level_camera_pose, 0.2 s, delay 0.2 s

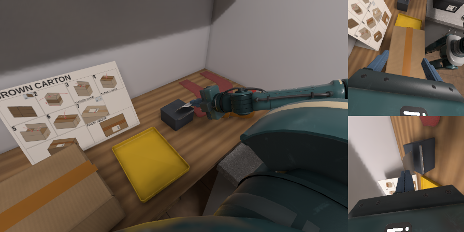R 79 386 505, -58 50 64, 33 87 -37, 0. L -459 194 59, 54 70 46, 64 1 -77, 88. Base. Head -40 42. Camera 546, 0 67 74, 100 0 0
R520596376442550564533587463000 L385549265554570546564501423088 B500500500 E500500

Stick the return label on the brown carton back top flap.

R521587376442550564533587463000 E501500
